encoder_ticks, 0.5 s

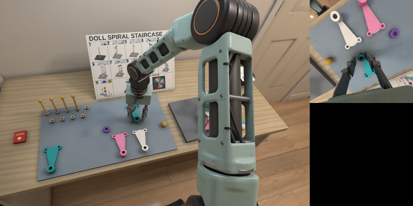R joints 30 50 26 103 -36 35 44, 513 -84 44, 0 0 -100, 45 89 0, 42. Torso joints 365. Base. Camera 62 152 770, 52 -37 -77, -47 -88 10
2389,2621,2342,3222,1643,2443,2552,42,365,0,0,2048

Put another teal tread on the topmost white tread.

2388,2622,2341,3221,1643,2442,2552,22,365,0,0,2048
